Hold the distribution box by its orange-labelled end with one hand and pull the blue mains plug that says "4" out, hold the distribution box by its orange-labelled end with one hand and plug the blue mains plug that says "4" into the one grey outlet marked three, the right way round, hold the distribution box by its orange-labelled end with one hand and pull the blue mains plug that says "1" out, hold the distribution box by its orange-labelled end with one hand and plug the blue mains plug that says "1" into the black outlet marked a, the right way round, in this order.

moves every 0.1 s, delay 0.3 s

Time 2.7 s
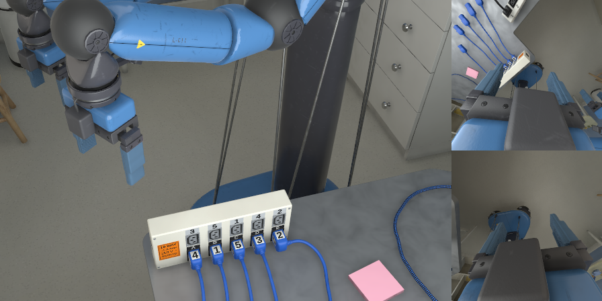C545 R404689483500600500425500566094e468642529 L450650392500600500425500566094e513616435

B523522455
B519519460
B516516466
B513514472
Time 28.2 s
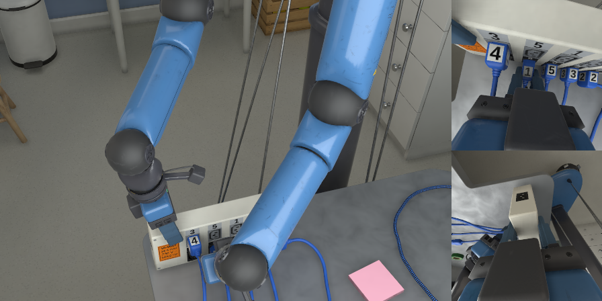C545 R473714409522597507470500595045e480634479 L495732404482580558595500530021e546651430

L498501506501500500507
R503511502
hold
L499500498
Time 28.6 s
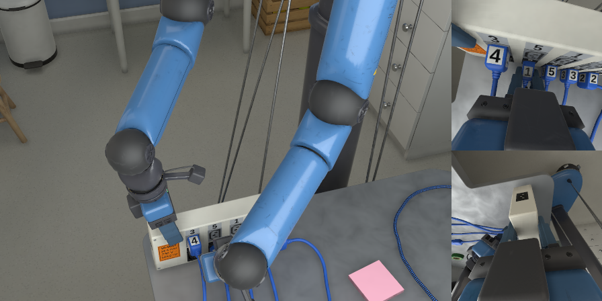C545 R473714409522597507470500595045e480635479 L495732405482580558595500530021e546651430

R502512504500500500500 L502501489
R502512505501500500500 L505502481500500501500
L505501480497500503500
L504500484493500506500
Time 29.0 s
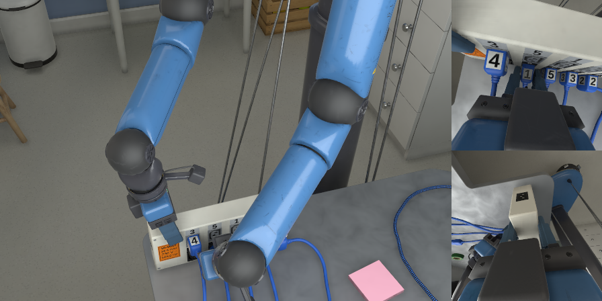C545 R473714409522597507470500595044e480634479 L495732404482579558595500530028e546651429

L502499491490499509500
L500499496487499511489
L499500498486498512500
L499501499486498513500
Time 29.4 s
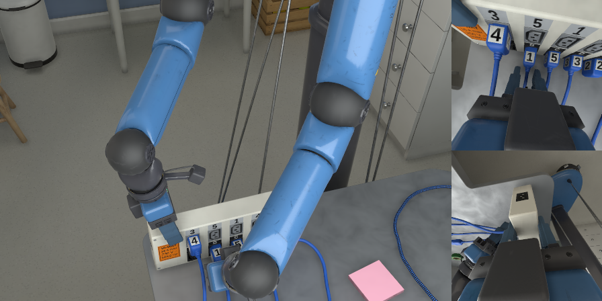C545 R473714409522597507470500595044e480635479 L497732398474582550595511530028e548651431

L498501499487497513500
L498501499487496513500
L498501499487496513500
L498501500487496513500
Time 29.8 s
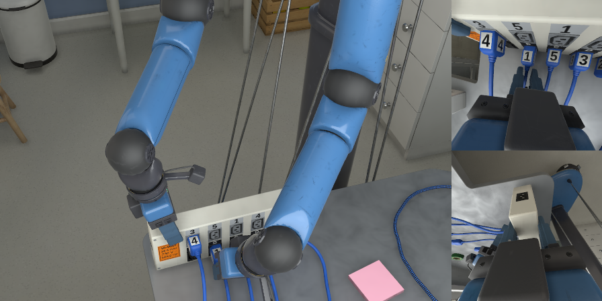C545 R473714409522597507470500595044e480634479 L497732398457584531589535528017e556652445

L498501501489496511500
L499501501494497506500
hold
hold
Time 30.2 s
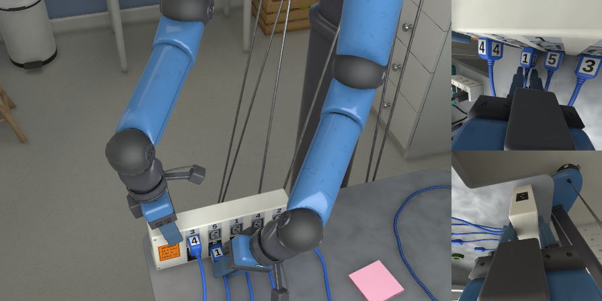C545 R473714409522597507470500595044e480634479 L496732398440579512579557524017e560650456

L498501499501500501500
L498501499502501502483
L499500499502501501500
hold
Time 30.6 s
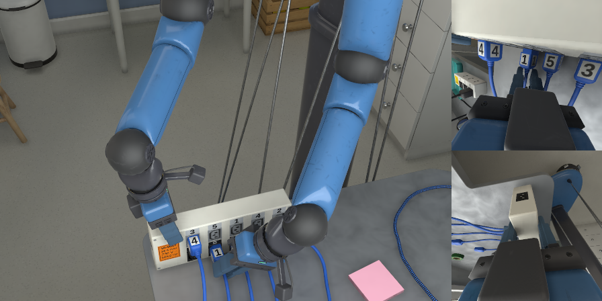C545 R473714409522597507470500595044e480635479 L496732398438578510577559524017e561650457

hold
hold
hold
hold
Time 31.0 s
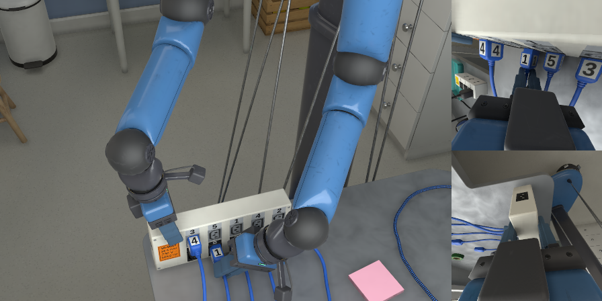C545 R473714409522597507470500595044e480634479 L496732398437577512577559524009e560650456

R502513506502499501500 L500501497
R501513507502498501500 L500501495
L500501494
L501500493
R502513506502499500500
R502512505501500500500
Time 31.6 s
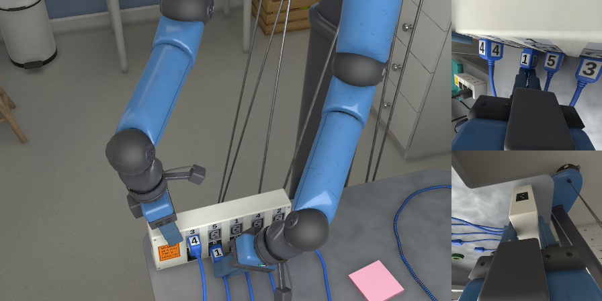C545 R473714409522597507470500595044e480634479 L496732398437577513577559525009e559651455

hold
hold
hold
hold
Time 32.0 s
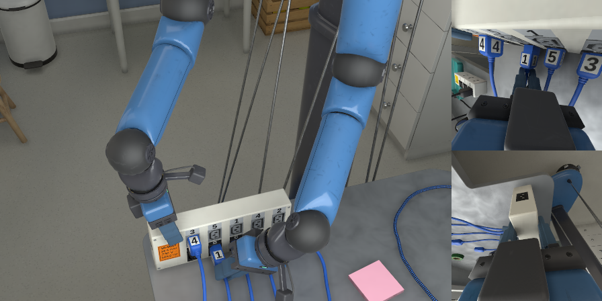C545 R473714409522597507470500595044e480635479 L496732396437577512577559524009e559651455

hold
L500501497
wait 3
L500501498
L500501496
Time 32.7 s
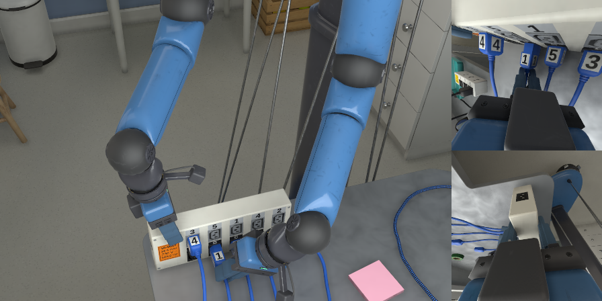C545 R473714409522597507470500595044e480635479 L497732396437577512577559524009e559651455

L498501493
L495501492
L486500492501500500500
L477500492
L478501493
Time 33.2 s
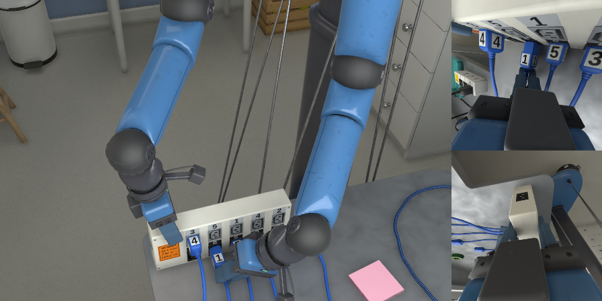C545 R473714409522597507470500595044e480635479 L496732394437577512577559524009e558651453

L484501494
L492500497
L497500499
hold
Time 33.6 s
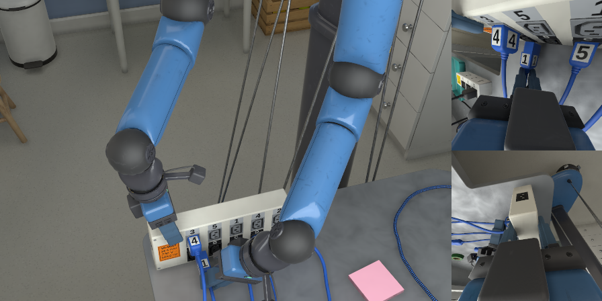C545 R473714409522597507470500595044e480635479 L488732391437577513577559525009e557652447

hold
hold
L499499500
L499499502
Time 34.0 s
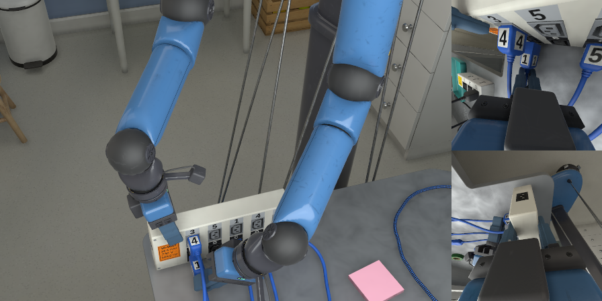C545 R473714409522597507470500595044e480635479 L487732391437577513577559525009e557652446

L499499502
L498500502
L498501503
L498501504
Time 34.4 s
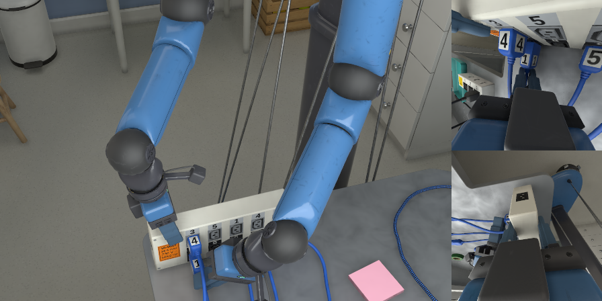C545 R473714409522597507470500595044e480635479 L486732392437577513577559525009e557652447

hold
hold
hold
L500502500
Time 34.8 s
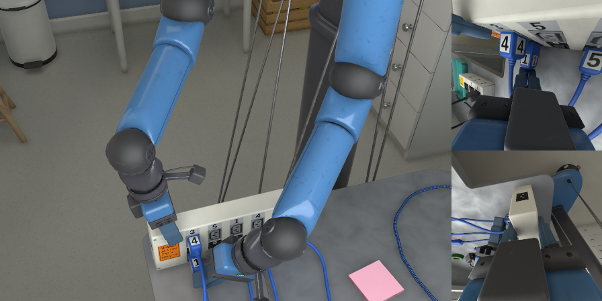C545 R473714409522597507470500595044e480635479 L486732392437577512577559525009e558652448

L501502497500500500500
L500501498
L499501501
R502512504 L499501503
L499501503
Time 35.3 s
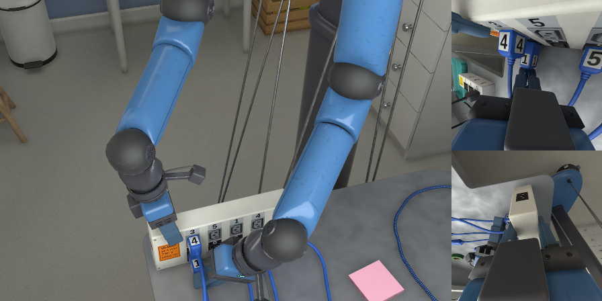C545 R473714409522597507470500595044e480635479 L486732392437577511577559524009e557652448

R502512504500500500500 L498501502
hold
hold
R502511503 L499501503
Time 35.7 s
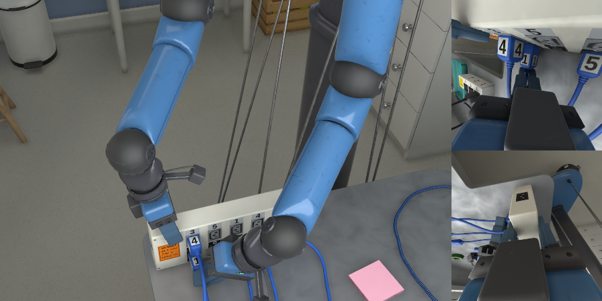C545 R473714409522597507470500595044e480634479 L486732393437577511577559524009e558652448

R503511501499500500500 L498501506501500500500
R503510500498501499500 L498501508501501500500
R503509498497501499500 L498502509
R504508495495502498500 L498503510502501501500
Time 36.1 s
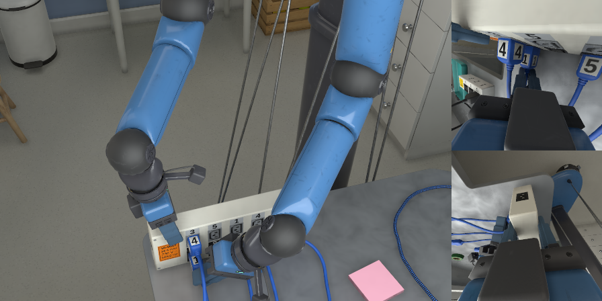C545 R473714409522597507470500595044e480635479 L486732394437577511577559525009e558651449

R505507492493502498500 L499504512503502501500
R505506490492503497500 L498504515
R505506488491503497500 L498504517
R505505487 L499504516
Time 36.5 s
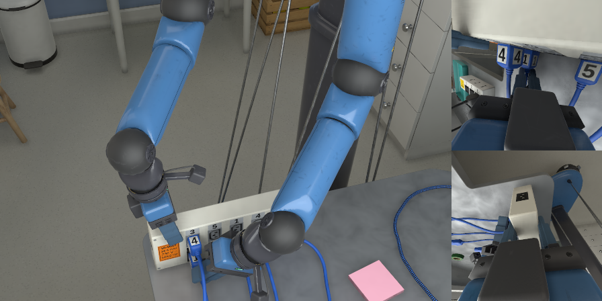C545 R473714409522597507470500595045e480635480 L485732395436576511576560524009e559651450

R506505487490503497500 L499505515504503500500
hold
hold
R504508493494502498500 L499503510504502500500
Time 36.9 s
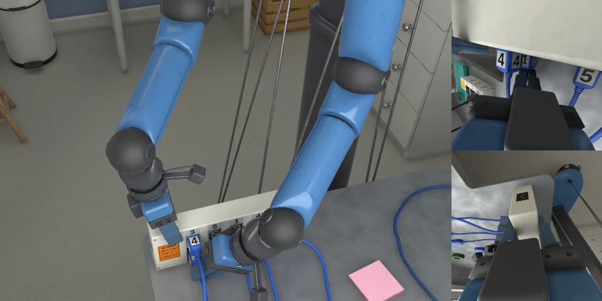C545 R473714409522597506470501595045e480635480 L485732396437577510576560524009e560651451

R503510498498501499500 L500502505503501500500
R502512503500500500500 L500501501
R502513506502499501500 L500500497502500499500
R501513507503499500500
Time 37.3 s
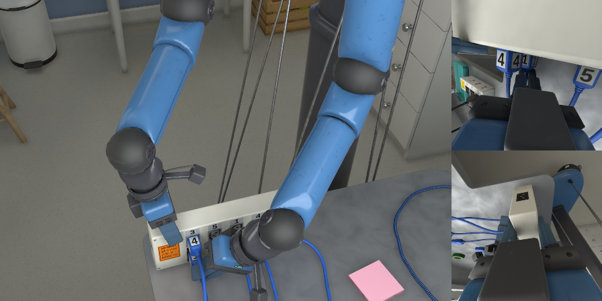C545 R473714409522597506470501595045e480635480 L485732396436577510576560524009e559651451

hold
hold
R501507504501499500500 L499500497500500500500
R500501501500500500519 L499501498501500501510
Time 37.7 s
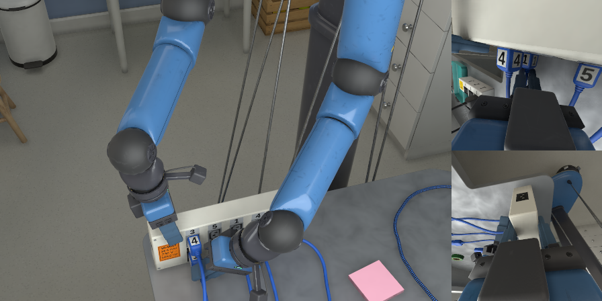C545 R473714409521598506470500595045e480635479 L485732396437577512577559525009e559651450

R500500500 L499501498501499501508
L499500498500499500500
hold
hold
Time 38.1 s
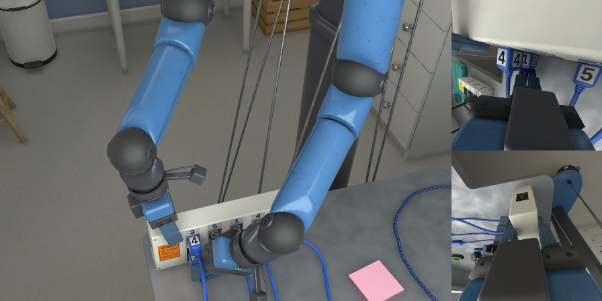C545 R473714409521598507470500595052e481635480 L485732396436576513576559526009e559651450

hold
hold
R499496500 L504496500
R498491500 L508491499
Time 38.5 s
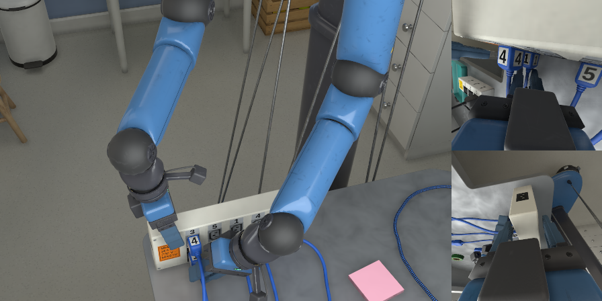C545 R473714409521598506470500595064e481635480 L485732395436576512576559526017e559651450

R497486500 L512484497
R497482499 L515477494
R496478499 L516471489
R494474499 L515467486
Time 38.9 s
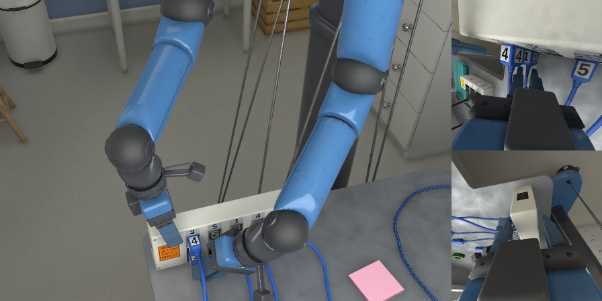C545 R472711409521598506470500595064e480636481 L488728395436576512576559526017e560651452

R493471498 L515464484
R494471497 L515464484
R495476498 L512471487
R496483499 L509480491
